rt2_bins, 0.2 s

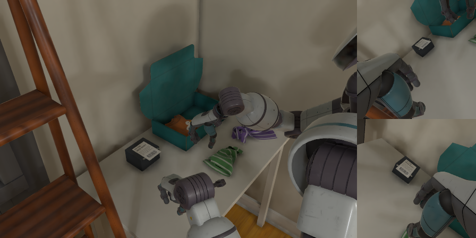R 586 -8 182, -6 -3 -100, 99 12 -6, 50, tips 22 23 153, 30 93 154, 5 93 154. L 467 298 166, 9 -2 -100, -97 24 -9, 39, tips 21 -28 153, 30 -88 155, 6 -88 154. Base. Camera 7 775 999, 55 -60 -58, -74 -67 -1

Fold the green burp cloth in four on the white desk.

0 127 120 118 124 140 145 156 128 129 128 128 127 128 128 128 128 128 128 128 128 128 128 171 128 128 128 128 128 128 128 128 128 128 128 128
